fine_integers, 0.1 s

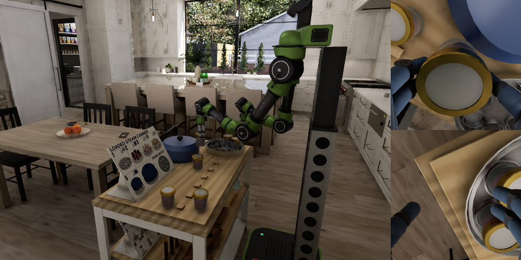R 377 -408 937, 1 4 -100, 30 95 4, 84, tips 0 -51 145, 12 50 147, -12 49 147. L 592 -25 988, -2 2 -100, 52 -85 -3, 57, tips 0 37 145, 12 -37 146, -12 -37 146. Base. Camera 20 1452 1516, 36 -88 -29, -92 -38 0
37733,-40823,93739,4730,31000,573,8351,0,-5113,14538,1151,4965,14698,-1152,4930,14697,59173,-2474,98761,-29977,-8433,148,5734,0,3749,14475,1151,-3710,14646,-1152,-3681,14624,0,0,0

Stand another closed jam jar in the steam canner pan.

34738,-42021,93749,5941,30777,445,8434,0,-5128,14481,1151,5002,14696,-1151,4968,14695,58401,-9075,98876,-30106,-8328,64,4259,0,873,13712,1152,-1241,14053,-1152,-1109,13940,-3,-23,0
